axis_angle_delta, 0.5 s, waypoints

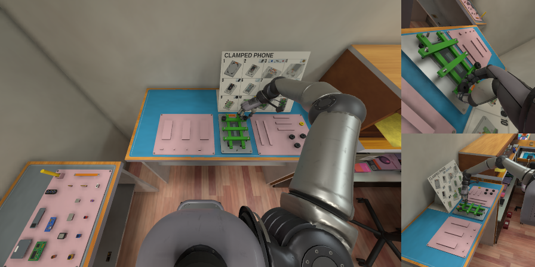R 544 -228 57, -4 -2 -100, -7 100 -2, 18, tips 12 23 104, 20 54 105, 5 54 105, -9 36 47. Base. Head 0 59. Camera 119 -1 603, 51 0 -86, 0 -100 0

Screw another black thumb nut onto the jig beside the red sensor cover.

position: 0.0 0.1 0.0; rotation: -0.03 -0.02 -1.00 71.1; gripper: 0.3; thumb: 0.3 1.7 -0.5; index: -0.2 -1.0 -0.3; middle: 0.0 -0.5 -0.2; ring: 0.0 0.0 0.0
base: 0.0 0.0 0.0
